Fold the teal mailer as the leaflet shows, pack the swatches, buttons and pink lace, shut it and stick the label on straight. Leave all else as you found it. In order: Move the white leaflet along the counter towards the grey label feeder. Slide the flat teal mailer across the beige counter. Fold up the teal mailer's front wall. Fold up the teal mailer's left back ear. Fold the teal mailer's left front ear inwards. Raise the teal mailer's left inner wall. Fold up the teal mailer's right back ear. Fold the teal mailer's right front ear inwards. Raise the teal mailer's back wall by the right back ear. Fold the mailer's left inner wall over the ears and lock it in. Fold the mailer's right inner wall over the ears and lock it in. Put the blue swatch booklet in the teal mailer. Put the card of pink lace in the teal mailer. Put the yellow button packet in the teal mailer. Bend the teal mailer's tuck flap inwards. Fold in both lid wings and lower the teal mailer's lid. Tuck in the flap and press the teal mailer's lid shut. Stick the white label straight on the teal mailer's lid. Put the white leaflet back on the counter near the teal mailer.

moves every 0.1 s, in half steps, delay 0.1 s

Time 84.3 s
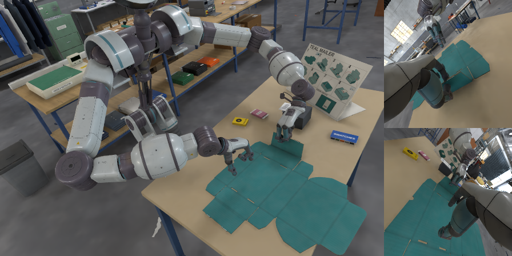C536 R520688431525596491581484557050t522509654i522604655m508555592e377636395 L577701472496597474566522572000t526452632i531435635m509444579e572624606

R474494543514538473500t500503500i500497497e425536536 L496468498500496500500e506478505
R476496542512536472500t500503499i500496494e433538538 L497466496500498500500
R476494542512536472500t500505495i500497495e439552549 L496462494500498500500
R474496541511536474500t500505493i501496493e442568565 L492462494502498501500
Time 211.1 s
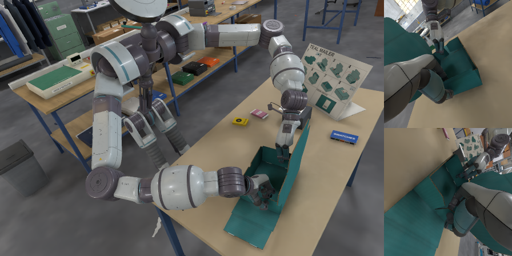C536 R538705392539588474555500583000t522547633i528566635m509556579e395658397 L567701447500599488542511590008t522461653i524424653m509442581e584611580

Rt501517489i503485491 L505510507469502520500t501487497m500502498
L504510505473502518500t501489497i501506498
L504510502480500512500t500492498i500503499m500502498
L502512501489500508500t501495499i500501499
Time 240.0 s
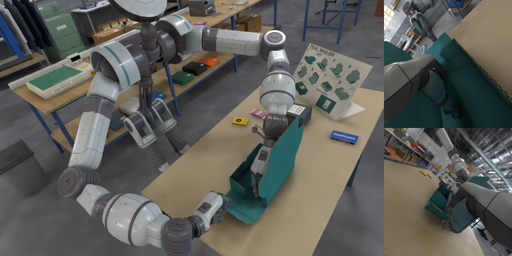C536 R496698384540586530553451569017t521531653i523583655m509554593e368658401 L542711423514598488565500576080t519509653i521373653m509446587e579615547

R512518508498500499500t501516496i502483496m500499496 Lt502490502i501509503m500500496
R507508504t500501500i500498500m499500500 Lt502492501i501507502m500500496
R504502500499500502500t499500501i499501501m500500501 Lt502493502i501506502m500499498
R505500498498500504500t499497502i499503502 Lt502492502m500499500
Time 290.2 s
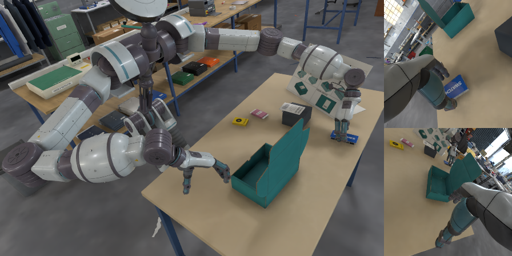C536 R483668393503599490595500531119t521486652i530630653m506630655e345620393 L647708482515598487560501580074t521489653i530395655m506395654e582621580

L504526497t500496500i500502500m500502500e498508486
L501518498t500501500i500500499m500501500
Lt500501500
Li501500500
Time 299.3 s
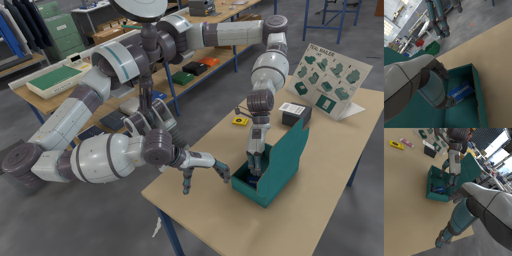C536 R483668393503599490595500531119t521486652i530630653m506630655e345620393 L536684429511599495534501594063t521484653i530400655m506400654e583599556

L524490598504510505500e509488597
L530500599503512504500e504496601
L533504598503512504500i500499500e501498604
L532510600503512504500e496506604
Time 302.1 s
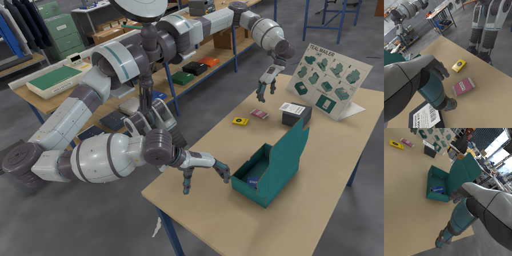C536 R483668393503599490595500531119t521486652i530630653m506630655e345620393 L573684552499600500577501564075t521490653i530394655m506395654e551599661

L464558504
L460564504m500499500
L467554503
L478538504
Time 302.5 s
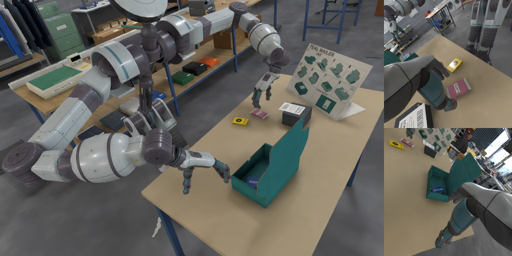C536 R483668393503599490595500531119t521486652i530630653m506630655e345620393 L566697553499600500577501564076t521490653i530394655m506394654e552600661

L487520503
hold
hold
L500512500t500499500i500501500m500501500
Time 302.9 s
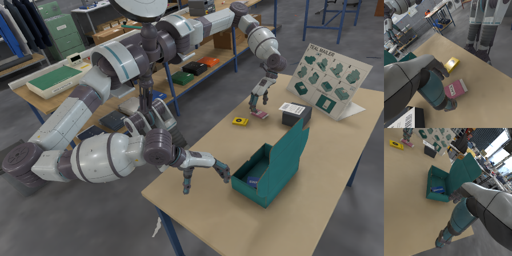C536 R483668393503599490595500531119t521486652i530630653m506630655e345620393 L563701553499600500577501564077t521490653i530394655m506394654e552600661

L500528500t500498500m500502500
L500538500t500496500m500501500
L500538500t500493500i500503500m500502500
L498534499t500499500i500502500
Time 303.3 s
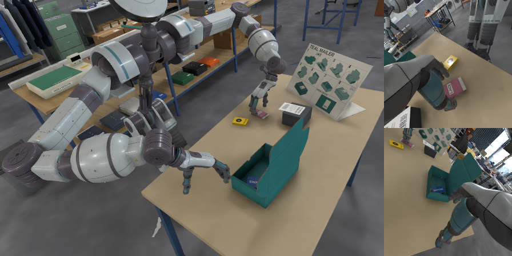C536 R483668393503599490595500531119t521486652i530630653m506630655e345620393 L563707553499600500577501564073t521488653i530395655m506395654e554602658

L498528499
L499516502
hold
hold
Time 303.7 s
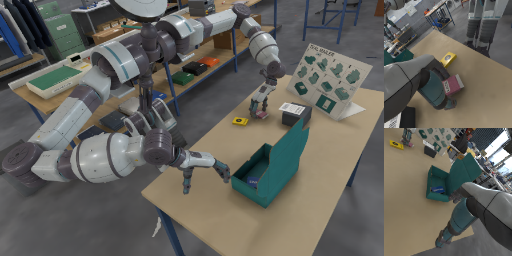C536 R483668393503599490595500531119t521486652i530630653m506630655e345620393 L563711553499600500577500564070t521486653i530396655m506396654e555602657

L502506501
Lt500499501i500501500m500501501
Lt500495501i500505500m500505501
Lt500491500i500508500m500508500
Lt500489500i500510500m500511500
Lt500489500i500511500m500512500
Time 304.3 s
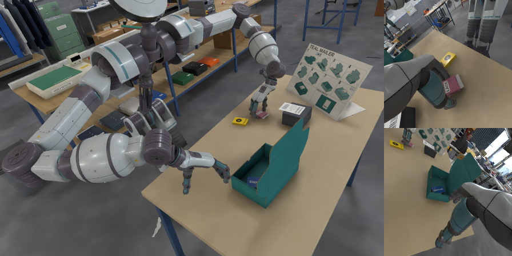C536 R483668393503599490595500531119t521486652i530630653m506630655e345620393 L563711553499600500577500564062t521485653i530402655m506402655e555602657

Lt500489500i500511500m500512500
Lt500489500i500506500m500505500
Lt501497499i500502499m500500499
Lt501492499i500504499m500501499
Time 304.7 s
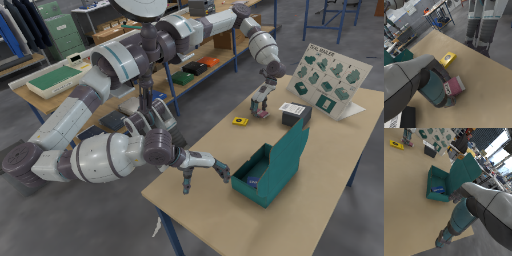C536 R483668393503599490595500531119t521486652i530630653m506630655e345620393 L563711553500600501577500564051t521482654i530411655m506411655e555602657

Lt501486498i500508498m500504498
Lt501484498
Lt501483498i500509498m500505499
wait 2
L500478500
L500446500
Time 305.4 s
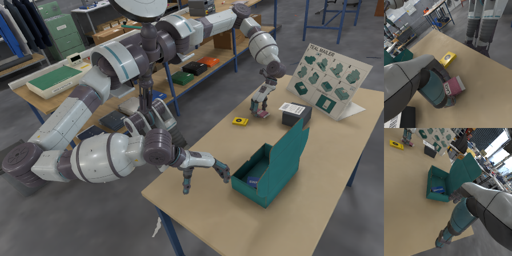C536 R483668393503599490595500531119t521486652i530630653m506630655e345620393 L563711553500600501577500564049t521481653i530411654m506411654e554602658

L502414501
L501398498
L498398483500498500500
L496408460500494500500
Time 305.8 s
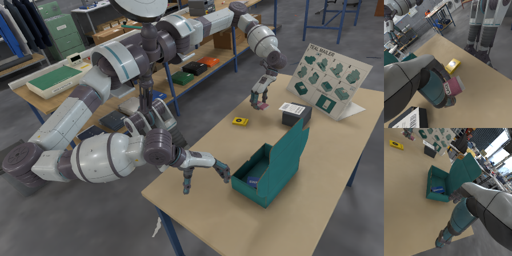C536 R483668393503599490595500531119t521486652i530630653m506630655e345620393 L564694553499600500577501564049t521481653i530411654m506411654e550599662

L493440431500490500500
L489470404498488499500
L486490392498486499500
L486498392498484499500e554508434
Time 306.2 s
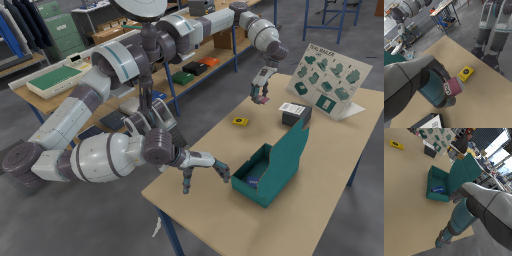C536 R483668393503599490595500531119t521486652i530630653m506630655e345620393 L562680539500600499572500569049t521481653i530411654m506411654e554599658

L486500392496484498500e554506426
L486498392497484496500e551504427
L483500392497484496500e548506424
L484500391496486495500e546506420
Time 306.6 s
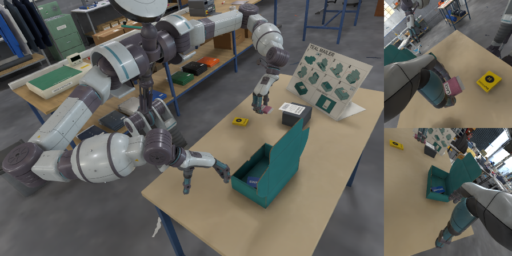C536 R483668393503599490595500531119t521486652i530630653m506630655e345620393 L559680515501600499564500577049t521481653i530411654m506411654e566601642

L486502392496486495500e543508412
L486500392497484496500e540504408
L486500392496484498500e536504408
L484500391495484497500e531502404
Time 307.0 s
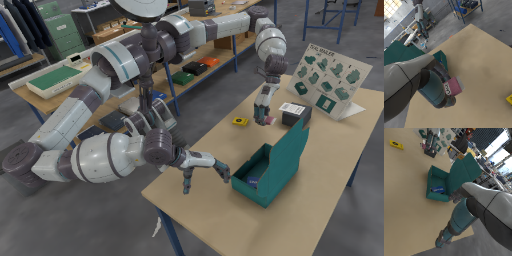C536 R483668393503599490595500531119t521486652i530630653m506630655e345620393 L555680489504600498553500585049t521481653i530411654m506411654e578602617

L485502393497484496500
L485500393497486496500
L487500390496486495500
L487502390496484495500e515500397
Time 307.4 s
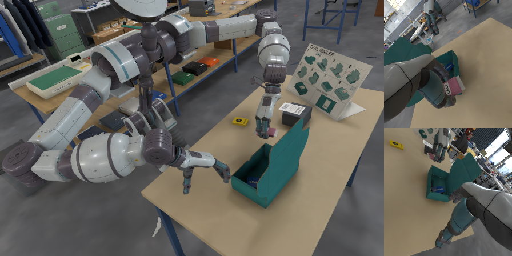C536 R483668393503599490595500531119t521486652i530630653m506630655e345620393 L553680468505600498544500590049t521481653i530411654m506411654e582603600

L493512395497486496500e509502399
L502522404497488496500e503512407
L512534432e499518436
L519538463
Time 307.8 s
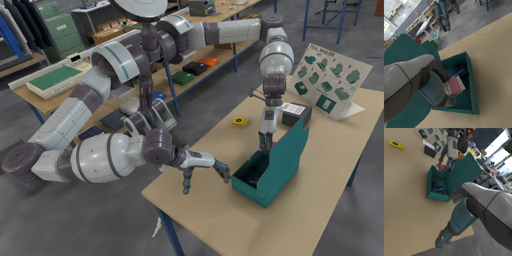C536 R483668393503599490595500531119t521486652i530630653m506630655e345620393 L551682446508600497535500594049t521481653i530411654m506411654e584604578

L514524485
hold
L502500501
hold
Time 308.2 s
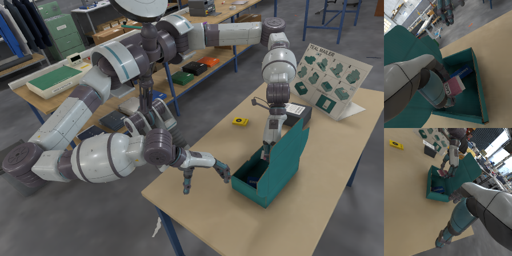C536 R483668393503599490595500531119t521486652i530630653m506630655e345620393 L554687441508600496534501594049t521481653i530411654m506411654e584607573

hold
hold
L501528498500498500500
L501554498500496500500
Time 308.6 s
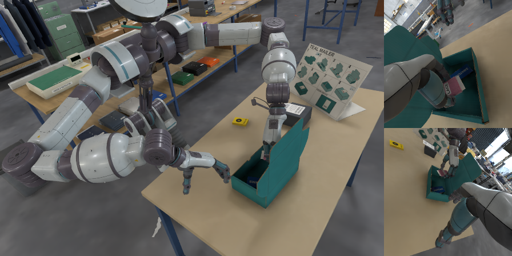C536 R483668393503599490595500531119t521486652i530630653m506630655e345620393 L554687440508600496534501594049t521481653i530411654m506411654e584607573

L500572500
L498570499e496530491
L498560499e496524491
L500542500e496518494
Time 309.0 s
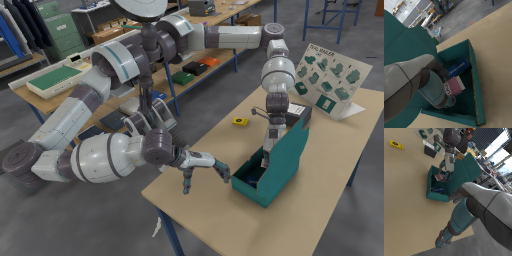C536 R483668393503599490595500531119t521486652i530630653m506630655e345620393 L554701440508600497533500595049t521481653i530411654m506411654e583614571

L499532502
L499528502
L500516500
hold
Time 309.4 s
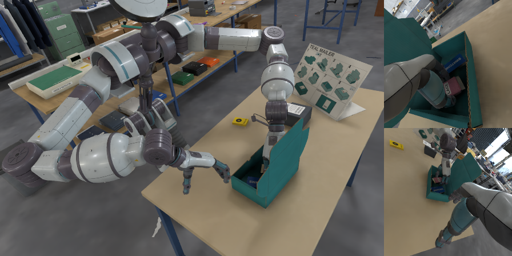C536 R483668393503599490595500531119t521486652i530630653m506630655e345620393 L554709440508600497533501595049t521481653i530411654m506411654e582617570

hold
hold
L500502500t500492499i500505499m500503499
Lt501500500i500501500m500501500
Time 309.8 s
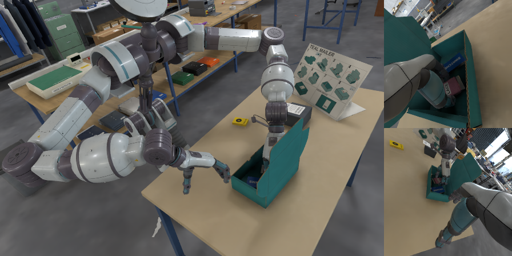C536 R483668393503599490595500531119t521486652i530630653m506630655e345620393 L554710440508600497533501595049t521481653i530411654m506411655e582618570

Lt500501500i500499500m500499500
hold
Lt500501500i500499500m500498500
Li500499500
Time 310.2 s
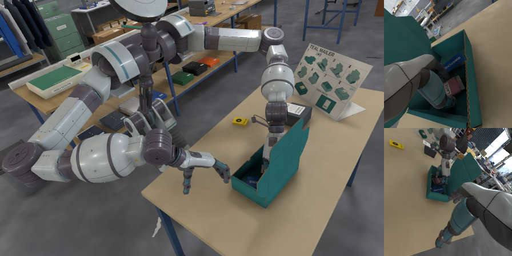C536 R483668393503599490595500531119t521486652i530630653m506630655e345620393 L554710440508600497533501595053t521483653i530410654m506410655e582618570

Lt500503500i500496500m500496500
Lt500503500i500495500m500497500
Lt500502500
Lt500499500i500499500
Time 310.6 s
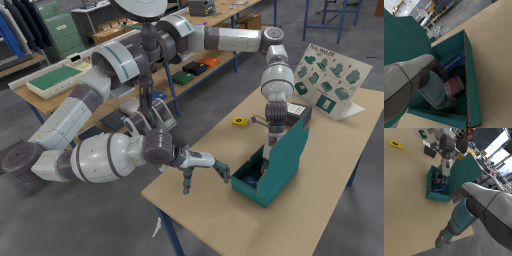C536 R483668393503599490595500531119t521486652i530630653m506630655e345620393 L554710440508600496533501595059t521485653i530406654m506406655e582618570

Li500501500
Lt500498500
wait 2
L500474500
L500444500
L504418502t500499500i500498500m500497500e507456513
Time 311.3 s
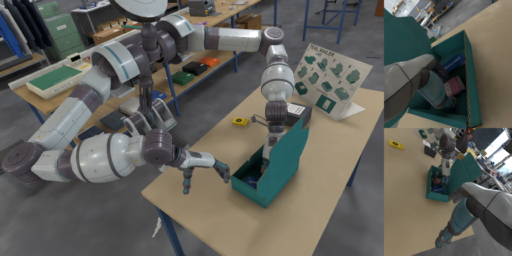C536 R483668393503599490595500531119t521486652i530630653m506630655e345620393 L554708440508600496533501595058t521484653i530406654m506406655e582617571

L507410508499504502500t500498500e508450520
L527430525497518505500i500498500e506468541
L544462545495530509500i500498500
L559480555494536512500e494540564
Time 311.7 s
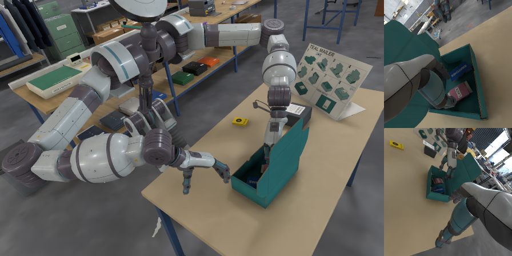C536 R483668393503599490595500531119t521486652i530630653m506630655e345620393 L557690444506600494541503591059t521482653i530404654m506403655e584609580

L566488561493540514500e489556560
L561496561493540514500
L551496549493534510500
L535508533496524507500
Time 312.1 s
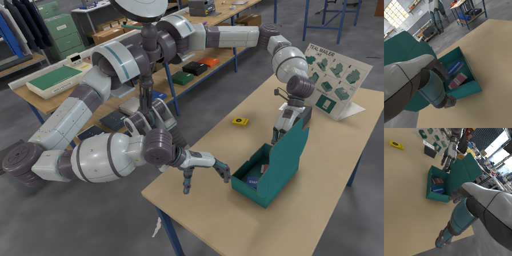C536 R483668394503599490595500531119t521486652i530630653m506630655e345620393 L570687457495599488564513576059t521482653i530403654m506403655e582619590

L518528518500512504500
L506532505
L502518501
hold
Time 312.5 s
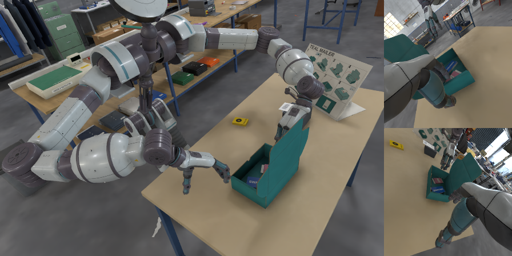C536 R483668393503599490595500531119t521486652i530630653m506630655e345620393 L573692460491599487570515570059t521482653i530403654m506403655e581622590

L500500500500502500500
hold
hold
L504510502
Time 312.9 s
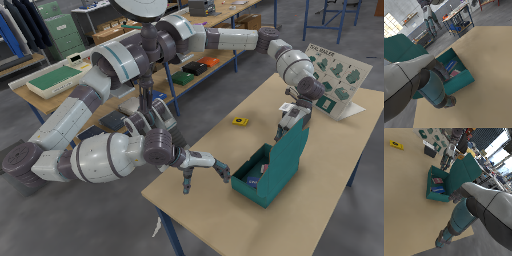C536 R483668393503599490595500531119t521486652i530630653m506630655e345620393 L573691460491599487570515569059t521482653i530403654m506403655e581622590

L507518504e500500500
L505520503
L504524502
L502530501
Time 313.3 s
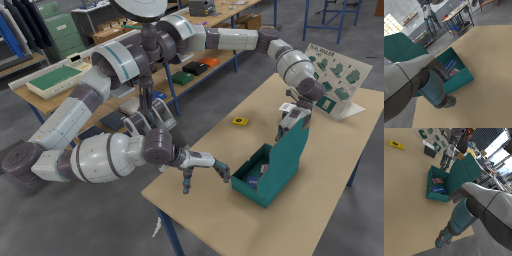C536 R483668393503599490595500531119t521486652i530630653m506630655e345620393 L574693460491599487571516569059t521482653i530403654m506402654e581622590

L502534501
L502534501
hold
hold
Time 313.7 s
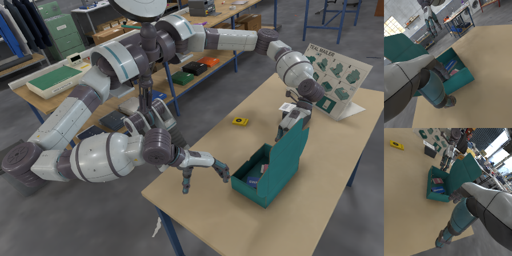C536 R483668394503599490595500531119t521486652i530630653m506630655e345620393 L574694460490598484570519569060t521482653i530403654m506402653e581624590

Lm499502503
L503528504
L504518502m499502504
L502506501
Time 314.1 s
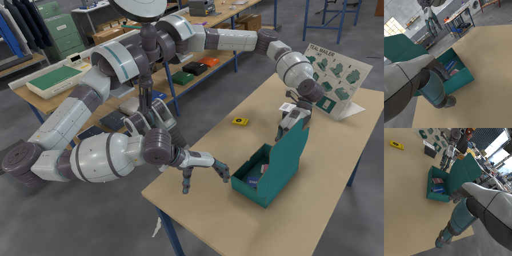C536 R483668394503599490595500531119t521486652i530630653m506630655e345620393 L574694460489598484570519569059t521482653i530403654m506402653e581624590

L499502497
L498504495
L499512497
L500522500
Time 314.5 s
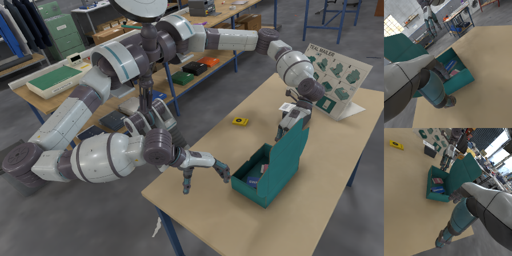C536 R483668393503599490595500531119t521486652i530630653m506630655e345620393 L573693460490599486571517569058t521482653i530403654m506405655e581623590

L502530501
L502538501m500499501
L504544502m500498502e500504491
L504548502
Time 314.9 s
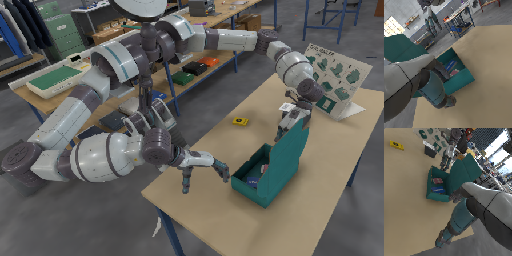C536 R482667394503599490595500531119t521486652i530630653m506630655e345620393 L573694460490598484570518569058t521482653i530403654m506404653e581624590

L504546502m499498504
hold
Lm499498505
hold
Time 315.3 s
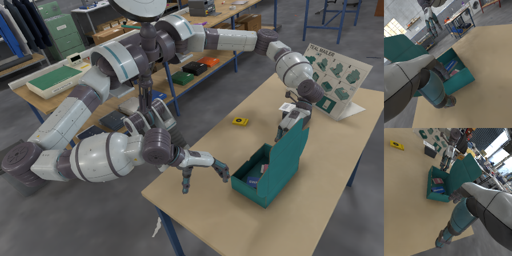C536 R482668394503599490595500531119t521486652i530630653m506630655e345620393 L573694460489598483570520568059t521482653i530402654m506403652e580625590

L504540502m499497506
L504522502i500501500
L504500502
L504478502
L501456507509498496500i500499500m499497502e506464505
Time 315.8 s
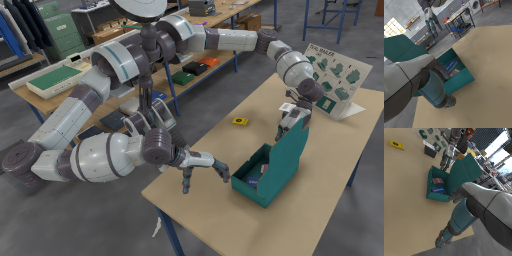C536 R483668394503599490595500531119t521486652i530630653m506630655e345620393 L574693460489598484570519569059t521482653i530403654m506402656e581624591

L490450529506496496500m500500498e504460531
L476464555505494498500m501502497e497468559
L466488579505490498500t500502500i500498500m501500497e490476580
L464494587505490498500t500501500i500499500m501500498e484476593
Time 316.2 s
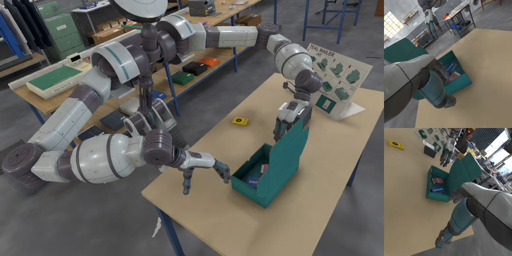C536 R483668393503599490595500531119t521486652i530630653m506630655e345620393 L571684468492599489568514572060t521482653i530402654m506402656e580616602

L461504593505490498500t500502500i500498500m500498499e478480595
L460500592505490498500e474478595
L460500592506490501500t500503500i500497500m500498500e469478594
L460500592506490501500t500502500i500499500e466478588
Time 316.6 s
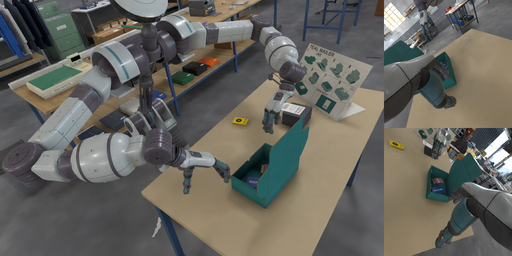C536 R483668393503599490595500531119t521486652i530630653m506630655e345620393 L564684486495599491563510577063t521483653i530400654m506400654e577612618

L460502592507490499500t500503500i500498500m500498500e461478588
L460502592505490498500t500501500e456478590
L461500590504488500500t500503500i500497500m500497500e452476585
L460502592506488501500t500501500i500499500m500499500
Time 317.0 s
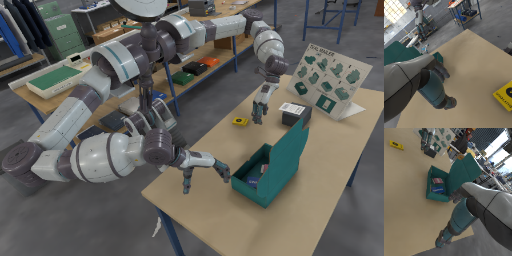C536 R483668393503599490595500531119t521486652i530630653m506630655e345620393 L555684507497600495556506583068t521486653i530398654m506398654e568607638

L461500590507490499500t500503500i500498500m500497500
L462502586505492498500t500501500m500499500
L471500570504492500500t500502500i500498500m500498500
L479500550504494502500
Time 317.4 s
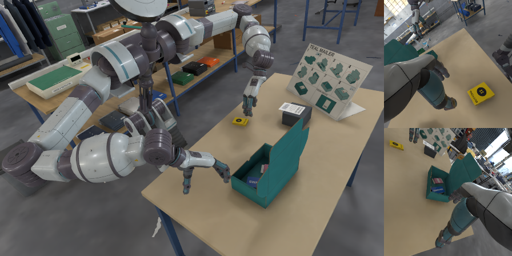C536 R483668393503599490595500531119t521486652i530630653m506630655e345620393 L546684527499600498549502587072t521488653i530396654m506396654e555601656

L490500524
hold
hold
hold
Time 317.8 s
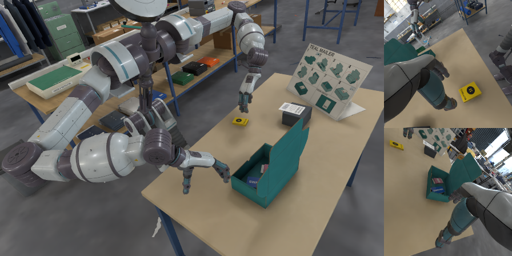C536 R483668393503599490595500531119t521486652i530630653m506630655e345620393 L543684533498600499547501588074t521489653i530395654m506395654e550598662

L490520506i500499500
L477540515t500501500m500499500
L467558521i500499500
L464564522t500501500i500499500m500499500
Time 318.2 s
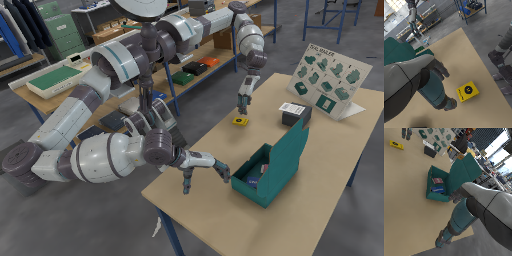C536 R483668393503599490595500531119t521486652i530630653m506630655e345620393 L541688535498600500547501588075t521489653i530395654m506395654e550599662

L468556519m500499500
L477538513
L487520507
hold
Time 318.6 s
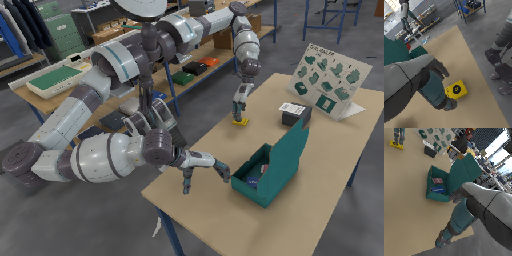C536 R483668393503599490595500531119t521486652i530630653m506630655e345620393 L534700539498600500547501588076t521490653i530394654m506394654e550600663

hold
hold
L500514500i500501500m500501500
L500530500t501499500i500502500m500502500
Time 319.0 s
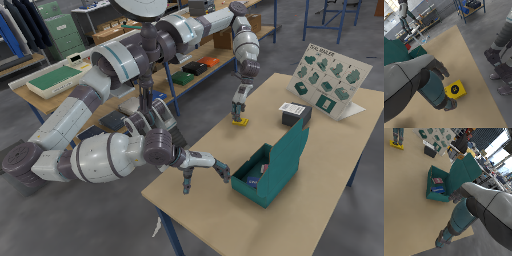C536 R483668393503599490595500531119t521486652i530630653m506630655e345620393 L534701539498600499547501588076t521490653i530394654m506393654e550600663

L500538500t501498500m500501500
L498538499t501494500i500504500m500502500
L498534499t500498500i500501500
L500528500t500497500i500503500m500502500
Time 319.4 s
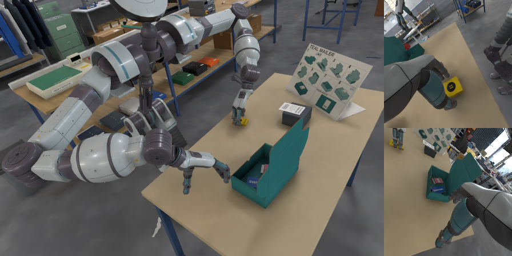C536 R483668393503599490595500531119t521486652i530630653m506630655e345620393 L534710539498600500547501588070t522486653i530397654m506396654e552603660

L500514500t500501500i500499500m500501500
L499506502
Lt500502500
Lt500502500
